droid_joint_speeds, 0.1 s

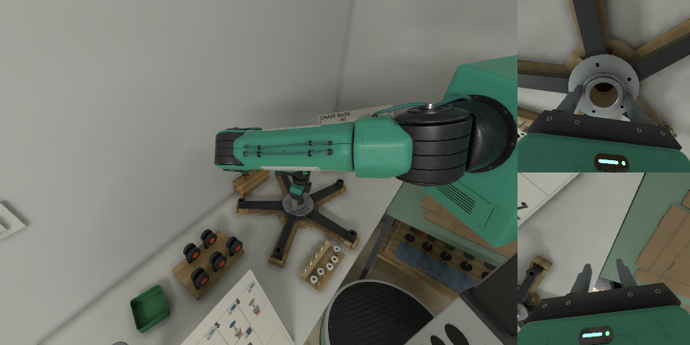R joints 73 47 -107 115 -115 69 102, 452 -207 167, 0 0 -100, -45 -89 0, 47. L joints 69 48 -115 102 63 -55 111, 473 273 74, 0 1 -100, 71 -70 0, 79. Torso joints 808. Base. Camera -168 610 852, 74 -19 -65, -30 -95 -5

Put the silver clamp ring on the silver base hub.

[0.00, 0.00, 0.00, 0.00, 0.00, 0.00, 0.00, 0.57, -0.01, -0.03, 0.00, -0.04, 0.05, -0.01, -0.03, 0.13, -0.001, 0.000, 0.000, 0.00]
